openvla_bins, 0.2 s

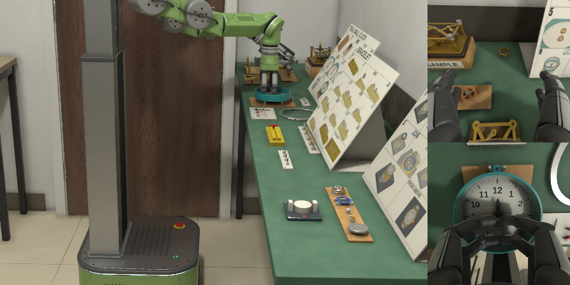R 196 -175 2206, -2 94 33, 1 33 -94, 5, tips 19 -10 131, 18 10 131, -18 6 129, -18 -6 129. L 319 -336 2485, 81 57 16, -4 32 -95, 126, tips 18 79 144, 18 -79 144, -18 -79 144, -18 79 144. Base. Camera 587, 2 -94 -33

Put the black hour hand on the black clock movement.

128 128 128 128 128 128 3 128 125 130 128 132 130 128 131 130 128 125 130 128 128 128 128 128 128 255 128 128 128 128 128 128 128 128 128 128 128 128 128 128 128
